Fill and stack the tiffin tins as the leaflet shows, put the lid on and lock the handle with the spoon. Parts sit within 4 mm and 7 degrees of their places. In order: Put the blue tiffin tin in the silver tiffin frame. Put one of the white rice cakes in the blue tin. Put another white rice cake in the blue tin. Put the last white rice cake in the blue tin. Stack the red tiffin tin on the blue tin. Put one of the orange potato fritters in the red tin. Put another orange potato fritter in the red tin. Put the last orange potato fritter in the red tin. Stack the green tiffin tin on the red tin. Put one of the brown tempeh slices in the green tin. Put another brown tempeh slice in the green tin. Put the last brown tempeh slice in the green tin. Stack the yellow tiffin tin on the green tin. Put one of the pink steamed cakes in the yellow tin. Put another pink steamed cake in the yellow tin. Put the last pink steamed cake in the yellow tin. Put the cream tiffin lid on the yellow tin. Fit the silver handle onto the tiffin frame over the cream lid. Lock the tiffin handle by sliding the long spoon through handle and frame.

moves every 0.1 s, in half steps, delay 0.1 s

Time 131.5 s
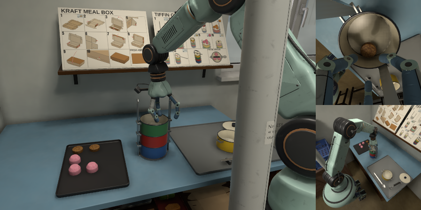C521 R510581446513599497567493574062t500467647i529516647m456525647e551478388

R491392504500498500500m510494500
R481408511500496500500m510494500
R456436523499490503500t500503499i496498499m502499499
R429466538500486504500t500507498i492495498m505497499
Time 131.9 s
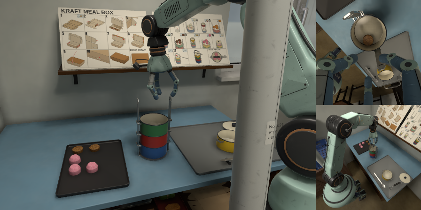C521 R506559447512599498566493575053t500467647i528516646m468518647e552476386

R409488547501482506500t500501500i499499500m502499500
R400502550502480510500t500498501i503502501m504498501
R403522539502480510500t500496501
R406540527504480509500m502499500
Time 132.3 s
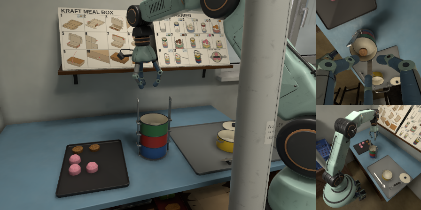C521 R487557457507600500555496583048t500469647i526515646m471517647e539489394

R414562510504480509500
R420580496505478511500
R425590487507478510500
R426594484507480510500
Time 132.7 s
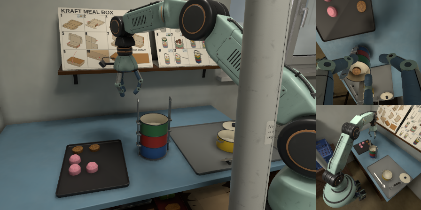C521 R468571458501600503541497591049t500468647i528516647m472516646e530499397

R427594486504480509500
R424596485504478509500
R424594485507480510500
R426592484507480510500
